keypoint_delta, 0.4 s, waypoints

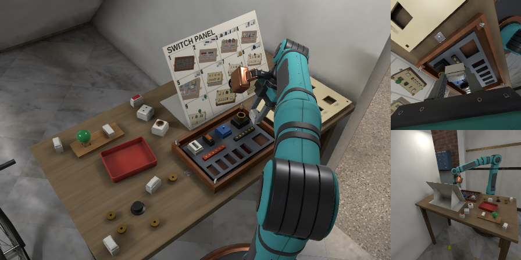R 214 771 814, -33 94 -9, 28 1 -96, 43. Base. Camera 1710, 1 72 69, 100 -2 0

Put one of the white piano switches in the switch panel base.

R443522419499501456528500489 B500499501
